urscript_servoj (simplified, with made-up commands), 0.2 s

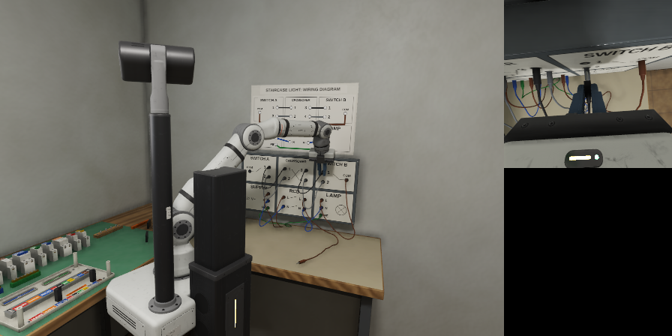R joints 110 38 54 15 69 -39, -141 -693 314, 11 -39 -91, -96 -27 0, 11. Torso joints 480. Base. Camera -730 605 556, 61 -78 -16, -79 -62 2
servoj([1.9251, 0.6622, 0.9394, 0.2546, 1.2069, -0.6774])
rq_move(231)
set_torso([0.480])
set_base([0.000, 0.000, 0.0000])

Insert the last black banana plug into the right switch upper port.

servoj([1.9264, 0.6643, 0.9365, 0.2610, 1.2085, -0.6826])
rq_move(255)
